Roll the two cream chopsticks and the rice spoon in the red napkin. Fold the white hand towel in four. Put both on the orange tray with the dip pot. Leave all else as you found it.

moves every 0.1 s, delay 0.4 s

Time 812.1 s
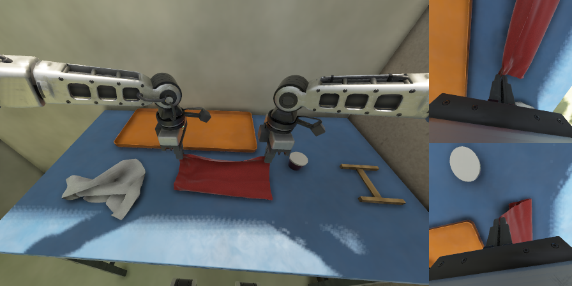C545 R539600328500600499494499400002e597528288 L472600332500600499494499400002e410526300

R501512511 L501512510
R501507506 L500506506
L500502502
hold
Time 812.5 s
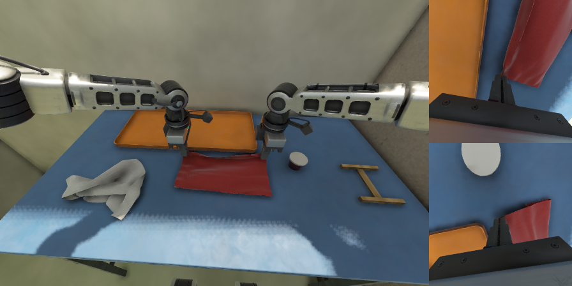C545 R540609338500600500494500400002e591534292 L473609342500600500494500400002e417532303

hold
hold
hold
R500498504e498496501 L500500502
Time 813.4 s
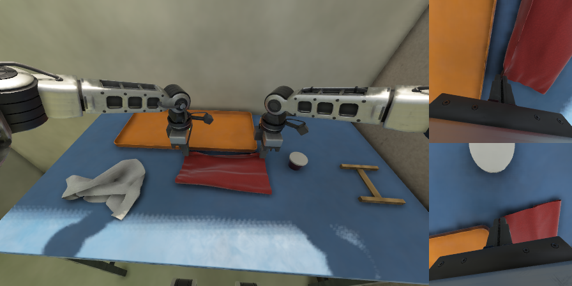C545 R541611342500600500494500400002e590534293 L473611345500600500494500400002e418533304

hold
hold
hold
R501499500500500500517 L500499500500500500522
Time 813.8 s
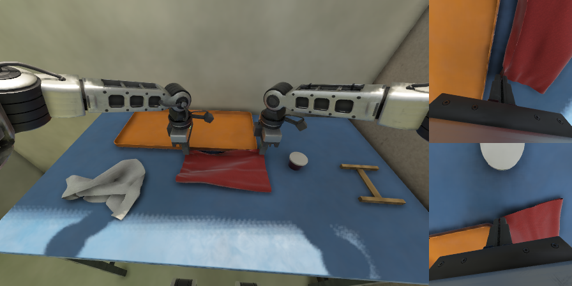C545 R541610345500600500494500400002e588534294 L473611346500600500494500400002e419533304

R501497501 L500498501
R500495505 L500496506
R501494508500499500500 L500494509500499500500
R501493501500492500500 L499492503500492500500
R501493492500485500500 L498490495500486500500
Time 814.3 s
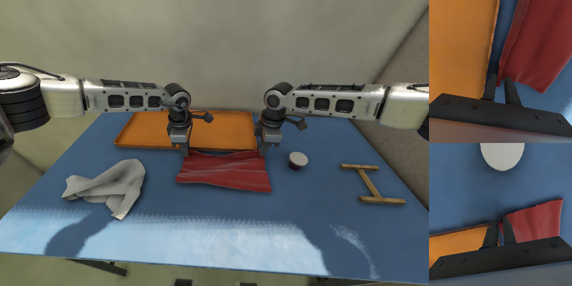C545 R541610345500600500494500400020e588534294 L473611346500600500494500400024e419533304

R501493484500483500500 L497490488500483500500
R501494480500483500500 L497492484500482500500
R501496483500482500500e512493494 L497496486500482500500e491491496
R500498488500482500500 L498498490500482500500
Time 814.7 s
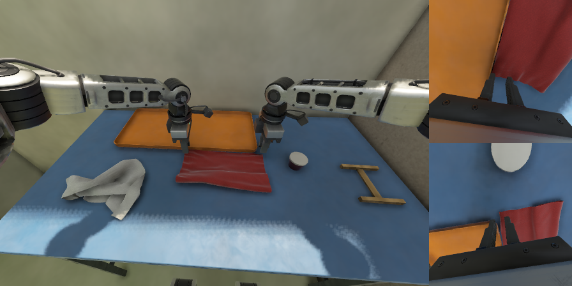C545 R542607345500600500506500400019e589533294 L473608347500600500505500400024e419532304

R500500489500483500500 L499499492500482500500
R500501488500483500500 L499500491499483500500
R500501488500482500500 L499500490499483500500
R500501488500482500500 L499500490500482500500
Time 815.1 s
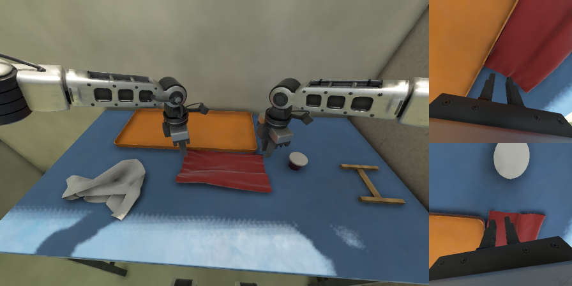C545 R542605338500600500532500405019e593531291 L472605341500600500532500405024e415529302

R500501488499483500500 L499501490500482500500
R500501488499483500500 L499501489500483500500
R500501487500482500500e505496496 L499501489500483500500
R500501487500482500500 L499500489500482500500
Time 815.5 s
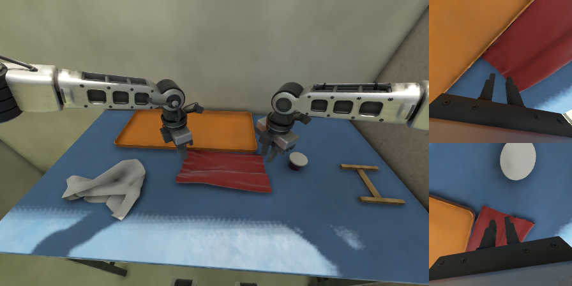C545 R542606332500600501557501418019e596531289 L471606337500600500556500417024e413528301

R500501488500483500500 L498501490500482500500
R500501488500483500500 L498501490500482500500
R500502488500483500500 L499501490499482500500
R500502489500483500500 L499501491499483500500e499495499
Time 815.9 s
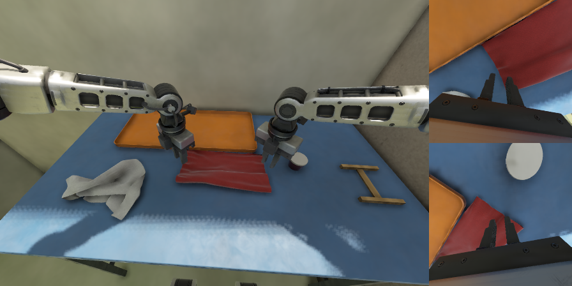C545 R542606327500600500575500433019e598530288 L471606333500600500574500433024e411527301

R500502491500482500500 L499502492500483500500e499495499
R500502492500482500500 L500502493500483500500e498499499
R500505491500483502500 L499505491499483498500e494503497
R500509490501484504500 L499508490499483496500e490506495
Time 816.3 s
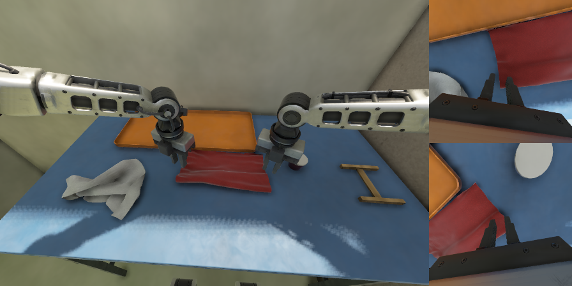C545 R542606322500600500591500459019e601530286 L470606328500600500591500459024e408526299

R499510492501487505500 L499508493499486496500
R499508497500490504500 L500507497499490496500
R500505499500494502500 L500505499500494498500
hold
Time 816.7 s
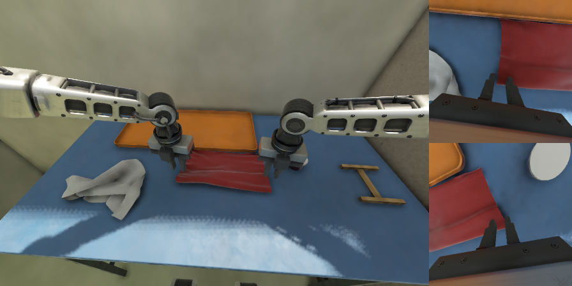C545 R542608318498600500598502481019e602531284 L470608324502600499598498481024e407526299

hold
hold
R500505501 L501506501
R500510501 L501511502
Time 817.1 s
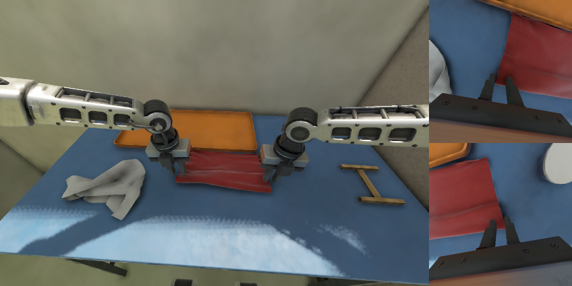C545 R541611317493600501600507494019e604533282 L470611323507600500600493494024e404529297

R499512501 L501514502
R499511501 L501512501
R500510500 L500510500
R500508499 L500508500
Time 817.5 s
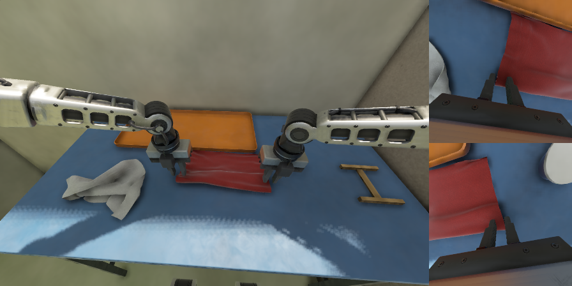C545 R541614317493600500600507494019e604534283 L470613323507600500600493494024e405531298

R500504500
hold
hold
hold
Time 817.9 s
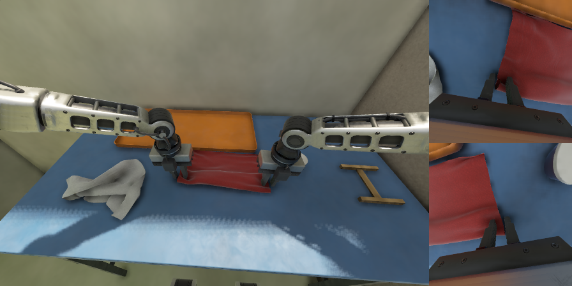C545 R541617317493600501600507494019e603536283 L470617324507600500600493494024e406533298

hold
hold
hold
hold
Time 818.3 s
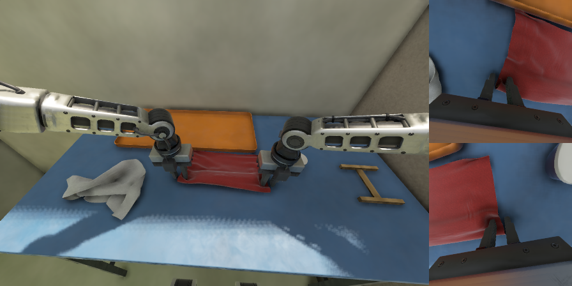C545 R541618317493600501600507494019e603537283 L470617324508600500600492494024e406533298

hold
L498501500500500501494
L498496500
L498494501
L498494502
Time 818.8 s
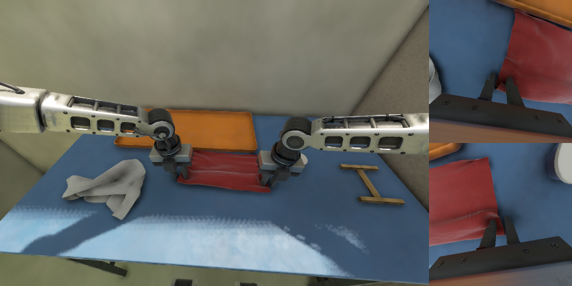C545 R541618317493600501600507494019e603537283 L470617324508600500600492494024e406533298

hold
hold
hold
L500504502
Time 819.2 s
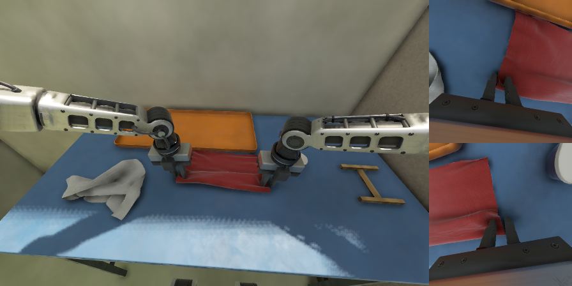C545 R541618317493600501600507494019e603536283 L470615324507600500600493494018e405532298

L500507503
L500508502
L500507501
hold
hold
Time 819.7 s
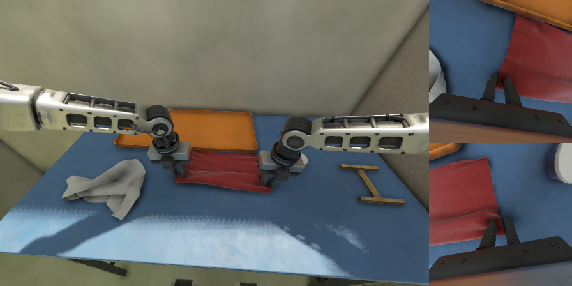C545 R541618317493600501600507494019e603536283 L469615325507600500600493494018e405532298

hold
R498502500500501500481 L502502500499501500482
R496502500499502500500 L504501500499502500500
R497502500499503500500 L504502499500503500500
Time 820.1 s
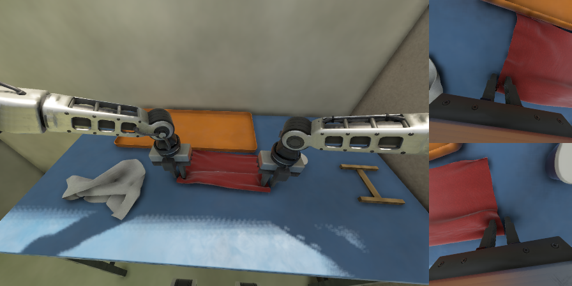C545 R541618317493600501600507494019e603537283 L469617325507600500600493494018e406533298

R498504501 L503504499
R498503500500499499500 L502503499500499500500
R499503500500497499500 L501504500499497501500
R500503500 L500504500
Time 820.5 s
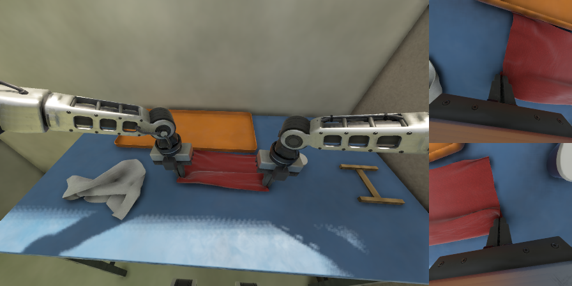C545 R540617317492600500599508491002e603537284 L471617325507600499599493491004e406533299

L500503499500499500500
hold
L500504500
hold
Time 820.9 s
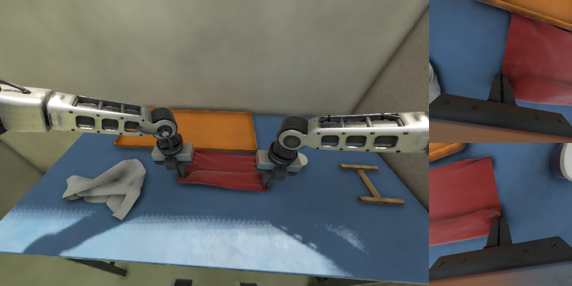C545 R539617317493600501600507493002e602537284 L471617325507600499600493493003e407533299

hold
hold
hold
R500500500 L499501499
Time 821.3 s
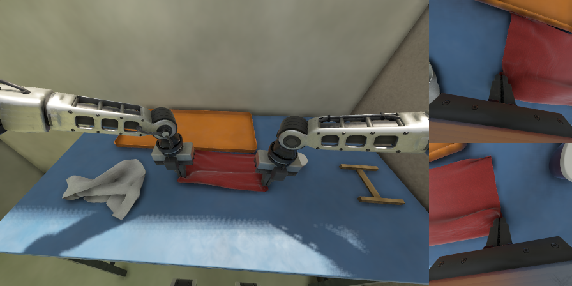C545 R539617317493600501600507493002e602537284 L471617325507600500600493494002e407533299

R500498500 L499498499
R500498500 L499498499
hold
hold
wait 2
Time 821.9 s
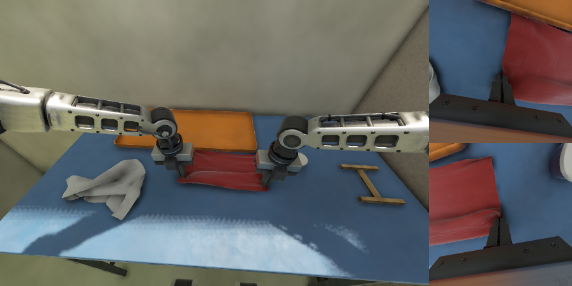C545 R539617317493600500600507493002e602536284 L471617325507600499600493494002e407533299

R502498500500500500518 L499498500500500500518
R503496500500500501500 L498496500
R503494500500500504500 L497495500500500496500
R504494500501500506500 L496494499500500493500
